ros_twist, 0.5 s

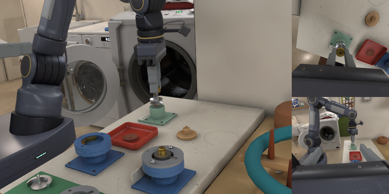R 399 -115 274, -18 97 -15, 98 17 -3, 110. L 439 270 92, 1 0 -100, 37 -93 0, 23. Camera 975 -435 368, -60 74 -32, 79 60 -8

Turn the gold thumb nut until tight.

right_twist: {linear: {x: 0.000, y: 0.000, z: 0.000}, angular: {x: 0.00, y: 0.00, z: 0.00}}
right_gripper: {position: 0.110}
left_twist: {linear: {x: 0.001, y: -0.001, z: 0.000}, angular: {x: 0.01, y: 0.00, z: -0.01}}
left_gripper: {position: 0.038}
